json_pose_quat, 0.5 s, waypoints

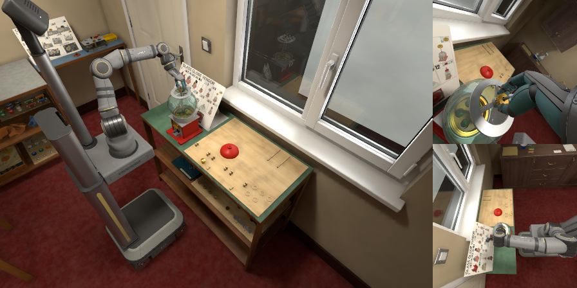R 464 1 1131, 1 0 -100, 4 -100 0, 14, tips 4 27 103, 21 50 104, 6 56 106. Base. Camera -182 -959 1920, 47 49 -74, 73 -69 0
{"arm": {"position": [0.464, 0.001, 1.131], "rotation": [0.002, 1.000, 0.018, 0.003], "gripper": 0.014, "thumb": [0.004, 0.027, 0.103], "index": [0.021, 0.050, 0.104], "middle": [0.006, 0.056, 0.106]}, "base": [0.000, 0.000, 0.000]}

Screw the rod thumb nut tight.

{"arm": {"position": [0.463, 0.000, 1.131], "rotation": [0.002, 0.989, -0.147, 0.002], "gripper": 0.000, "thumb": [0.023, 0.052, 0.092], "index": [0.018, 0.042, 0.101], "middle": [0.005, 0.039, 0.098]}}
